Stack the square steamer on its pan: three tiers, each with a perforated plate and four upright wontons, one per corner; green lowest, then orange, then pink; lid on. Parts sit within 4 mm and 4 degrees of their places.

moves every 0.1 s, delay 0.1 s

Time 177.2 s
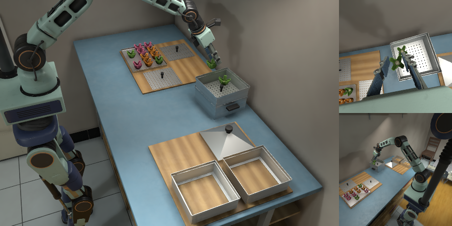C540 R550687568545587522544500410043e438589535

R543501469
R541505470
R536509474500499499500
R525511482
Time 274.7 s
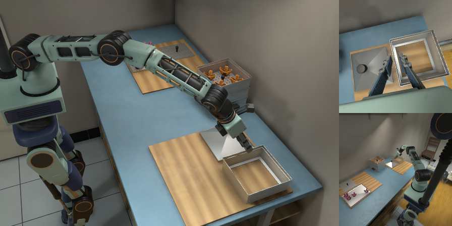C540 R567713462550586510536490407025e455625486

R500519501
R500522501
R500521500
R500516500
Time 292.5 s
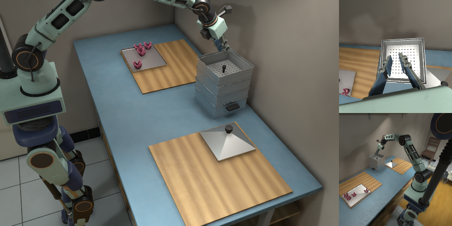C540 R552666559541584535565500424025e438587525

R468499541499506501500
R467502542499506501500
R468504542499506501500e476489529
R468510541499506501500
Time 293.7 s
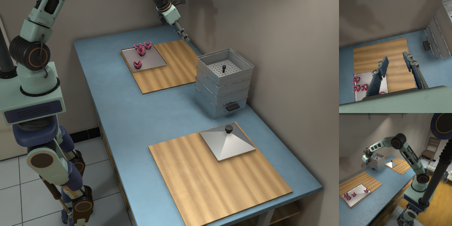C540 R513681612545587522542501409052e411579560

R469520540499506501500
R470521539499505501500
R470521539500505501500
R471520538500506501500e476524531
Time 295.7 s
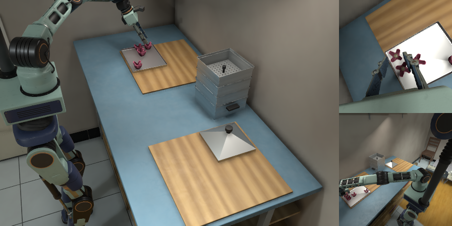C540 R462719679545589504511500401052e388633602

hold
hold
R500504500
R500509501500501500500
R501512501
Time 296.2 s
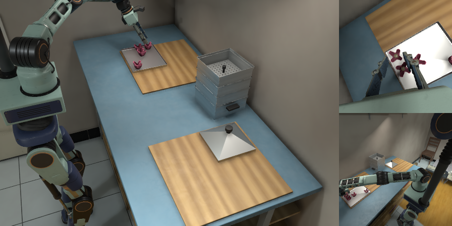C540 R463719679545589504511499401052e388634602

R501511500
R500507500
R500504500
R500502500
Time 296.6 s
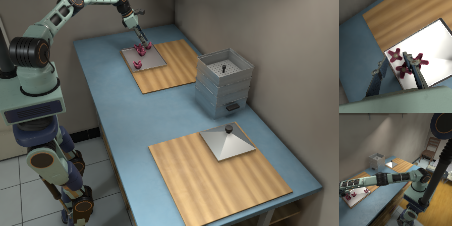C540 R463724679545589504510499400052e389637602

hold
R500500499500500500489
R500500500
hold
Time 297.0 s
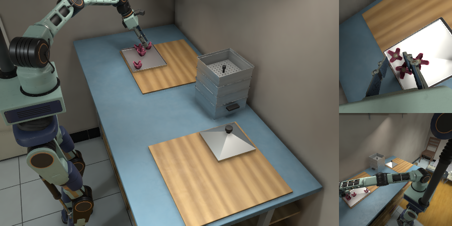C540 R463724679545589504510499400051e389637602

hold
hold
R500500500500500500497
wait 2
R500493499
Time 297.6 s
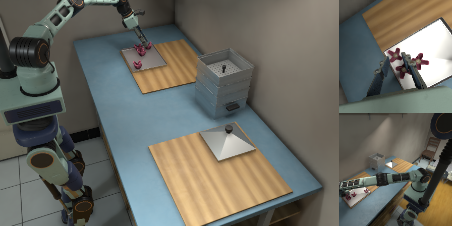C540 R463724679545589504510499400043e389637602

R501484499
R503471496
R509464489500499500500
R518465478500497500500
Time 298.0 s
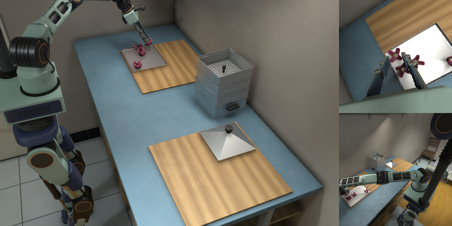C540 R464715678545589504510500400043e389632602

R527473468500497500500
R531479463500497500500
R533480462499497500500e507467485
R533479461499497500500e511470484
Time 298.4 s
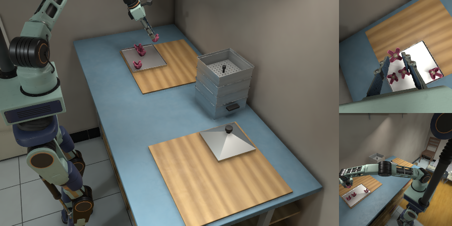C540 R474705666545589507514500401043e389614597

R533480462500496500500e514472483
R533480462500496500500
R532480463499497500500
R533480462499497500500
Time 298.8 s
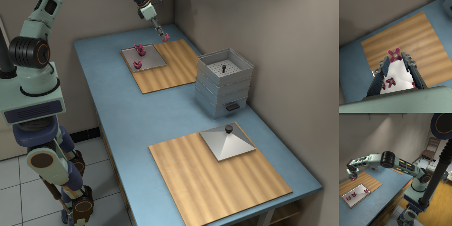C540 R490695647545589509521500402043e394601589

R532481463500497500500
R532480462500497500500
R532480463500496500500
R533480462500496500500
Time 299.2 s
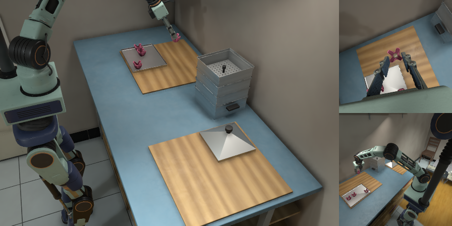C540 R504686630544589511526500403043e403592579

R533480462500497500500
R532480463500497500500
R533480462500496500500
R534480462500496500500
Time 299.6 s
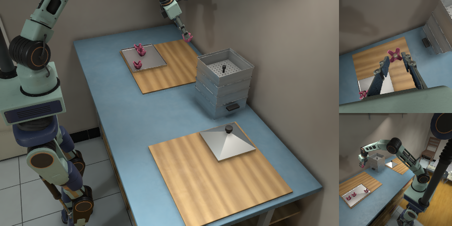C540 R518677613543589514531500405043e412586568

R533480462500497500500
R532480463500497500500
R533479462500496500500
R534480462500496500500
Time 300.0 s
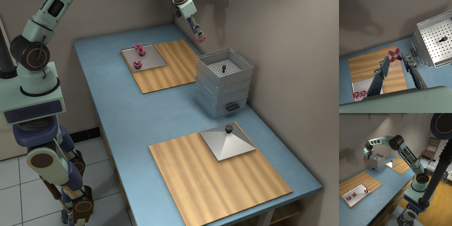C540 R532669597542589516536500407043e421584557

R534482461500497500500
R534486461500497500500
R534491461500496499500
R534499461500496499500
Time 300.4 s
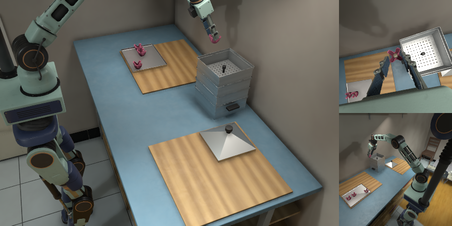C540 R547661579541589518541500409043e431587547

R531507465500497500500
R522512476501498500500
R511513488
R503507495
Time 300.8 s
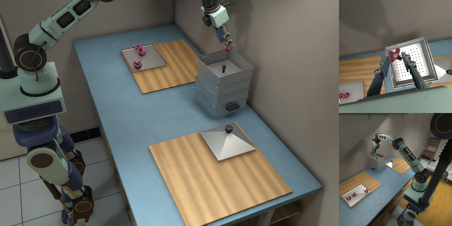C540 R558665566539590521545501411043e442596539

hold
R500500501
hold
hold
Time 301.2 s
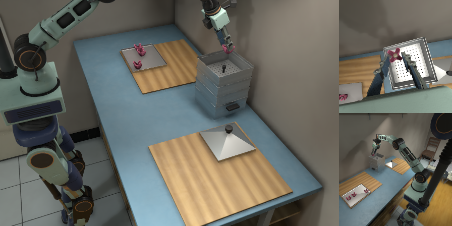C540 R558666566540589521545501411043e443596538

hold
R500511501499500500500e500504507
R501522502498500500500
R501529502
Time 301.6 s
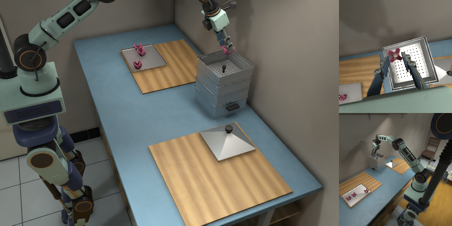C540 R558669566540590520545500411043e443597539

R501527501499500499500
R500523500
R499519500
R500512500
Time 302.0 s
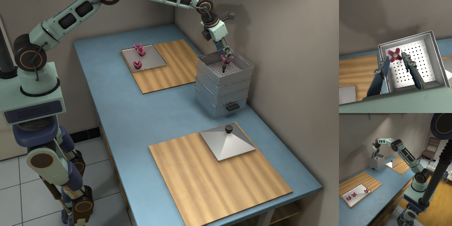C540 R558680567541589519545498411043e444600541

R500506499
R500502500
hold
hold
R500501500500500501504
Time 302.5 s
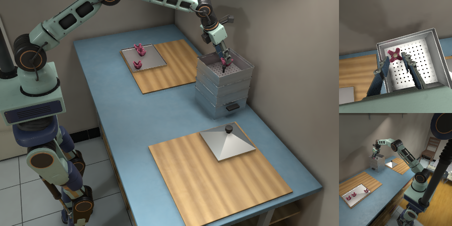C540 R558683566541589519545498411043e444600541

hold
hold
hold
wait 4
R500500501
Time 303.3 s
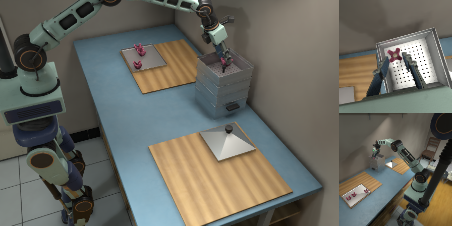C540 R558683566540590519545498411047e445601541

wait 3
R500492501
R500482501500500500505
R498470501
R494465502
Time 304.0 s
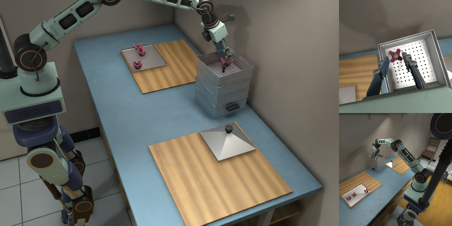C540 R558679567540590519545499411048e444600541

R481472509500501500500
R468483517500502500500
R457492524500502500500
R453498526500502500500
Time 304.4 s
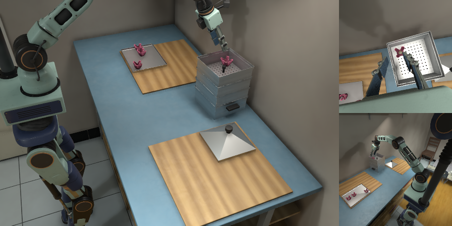C540 R551668571541589519544499410052e436590543

R452505526500502500500
R451510526500502501500
R454517525500502501500
R455523525500502501500
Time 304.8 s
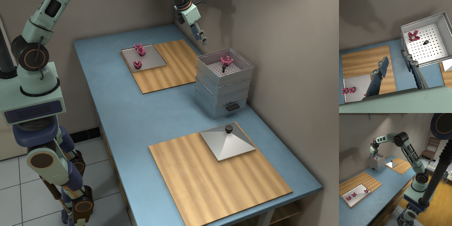C540 R530669582542589518541499409052e420578548

R457526524499502501500
R456527524500502501500
R456526524500502500500e475498519
R456526523500503500500
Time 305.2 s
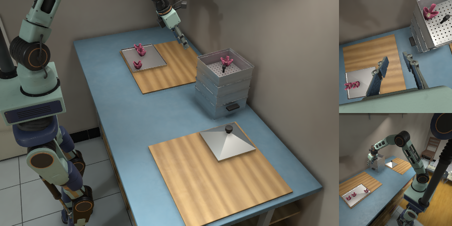C540 R513678592542589517539499408052e409574553

R456526524
R456527524500502501500
R456526523500502501500
R457525523500502500500
